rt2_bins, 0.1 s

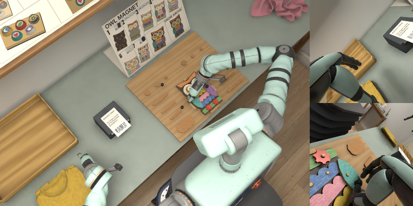R 380 -209 32, 1 1 -100, -12 99 1, 10, tips 15 23 91, 14 56 92, 6 37 62. L 401 334 190, -1 0 -100, -100 0 1, 81, tips 13 10 103, 18 -89 104, 3 -90 105. Base. Camera 76 344 1431, 27 -27 -93, -67 -74 2

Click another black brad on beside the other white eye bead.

0 132 130 134 128 128 128 213 128 128 128 128 128 128 128 128 128 128 128 128 128 128 128 0 128 128 128 128 128 128 128 128 128 128 128 128
